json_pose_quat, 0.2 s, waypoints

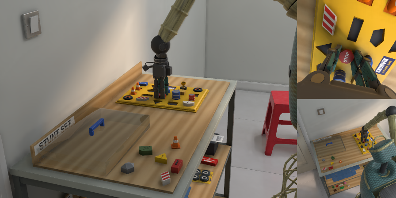R 736 -239 841, 0 0 -100, -6 -100 0, 39. Camera 295 1398 1512, 27 -88 -38, -96 -28 -3
{"arm": {"position": [0.736, -0.239, 0.841], "rotation": [0.001, -1.000, 0.029, -0.002], "gripper": 0.039}}

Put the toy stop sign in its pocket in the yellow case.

{"arm": {"gripper": 0.054}}
